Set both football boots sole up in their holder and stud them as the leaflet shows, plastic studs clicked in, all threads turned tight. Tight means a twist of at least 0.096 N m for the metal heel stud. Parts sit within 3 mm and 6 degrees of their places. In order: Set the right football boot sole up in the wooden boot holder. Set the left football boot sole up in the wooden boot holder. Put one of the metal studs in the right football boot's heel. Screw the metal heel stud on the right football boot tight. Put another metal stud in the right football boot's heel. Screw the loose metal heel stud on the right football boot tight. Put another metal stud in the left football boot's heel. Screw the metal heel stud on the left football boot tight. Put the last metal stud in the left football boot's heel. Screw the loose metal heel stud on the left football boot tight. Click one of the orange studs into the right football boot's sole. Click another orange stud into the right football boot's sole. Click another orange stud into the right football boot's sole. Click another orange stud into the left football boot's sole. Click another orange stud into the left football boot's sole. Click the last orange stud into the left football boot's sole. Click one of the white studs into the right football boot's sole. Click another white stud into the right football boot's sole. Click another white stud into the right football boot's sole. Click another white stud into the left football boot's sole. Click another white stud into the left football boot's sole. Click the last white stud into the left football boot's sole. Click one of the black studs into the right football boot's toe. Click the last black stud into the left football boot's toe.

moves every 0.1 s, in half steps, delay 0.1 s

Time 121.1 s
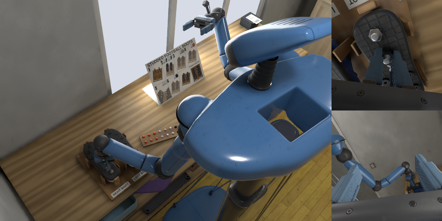C552 R541738556436487424424524560094e599786535 L436869439500600500400500493018e511819412

L500498500500604500500
L500498500500604500500
L502500500500604500500
L502500500500604500500
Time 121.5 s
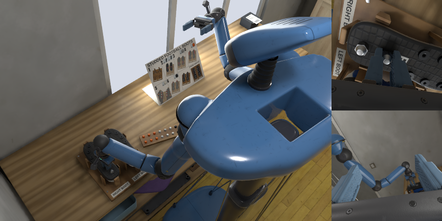C552 R541738556436487424424524560094e599786535 L436869439500600500426500567018e511819412

L502498500500598500500
L502498500500560500500
L502500500502522500500
hold
